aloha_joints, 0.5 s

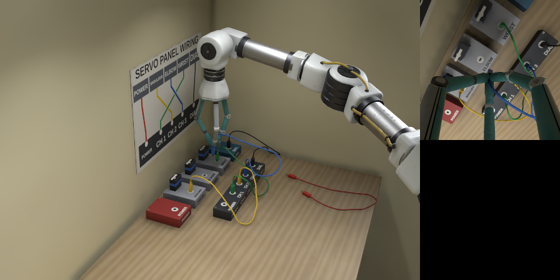R joints -50 123 68 44 -83 99 -6, 665 -579 912, 0 -3 -100, -99 15 -1, 0, tips 0 -7 200, 6 3 199, -4 1 199. Torso joints 169. Base. Camera 394 702 1587, 19 -87 -46, -98 -22 1
[-0.874, 2.154, 1.192, 0.760, -1.442, 1.729, -0.113, 0.00, 0.000, -0.007, 0.200, 0.006, 0.003, 0.199, -0.004, 0.001, 0.199, 0.169, 0.000, 0.000, 0.000]

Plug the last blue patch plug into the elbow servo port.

[-1.021, 2.281, 1.101, 0.511, -1.279, 1.650, -0.316, 0.00, 0.000, 0.006, 0.194, -0.005, -0.002, 0.194, 0.001, 0.001, 0.196, 0.168, 0.000, 0.000, 0.000]
